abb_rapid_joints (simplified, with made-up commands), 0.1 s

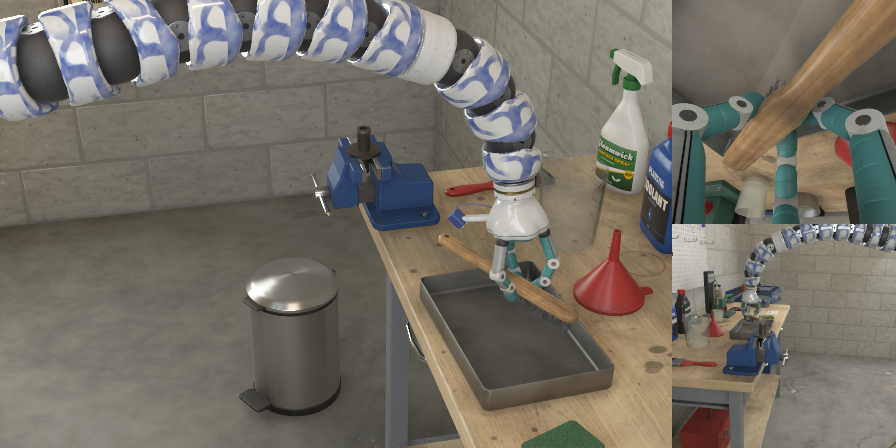R joints 8 33 -8 -8 -8 -21 -23, 945 -212 987, 9 -16 -98, 83 55 -1, 22, tips 0 -26 146, 11 9 143, -14 11 144. Torso joints 703. Camera 440 -1410 1844, 15 85 -50, 98 -19 -2
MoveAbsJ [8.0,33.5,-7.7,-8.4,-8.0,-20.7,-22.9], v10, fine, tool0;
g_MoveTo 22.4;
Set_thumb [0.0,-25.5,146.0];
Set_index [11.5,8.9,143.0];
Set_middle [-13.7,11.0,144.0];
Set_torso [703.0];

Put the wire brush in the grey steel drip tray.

MoveAbsJ [7.7,34.0,-6.6,-9.6,-10.4,-19.5,-16.0], v200, fine, tool0;
g_MoveTo 7.6;
Set_thumb [0.0,-0.5,134.0];
Set_index [10.1,-7.9,137.7];
Set_middle [-9.9,-8.0,137.6];
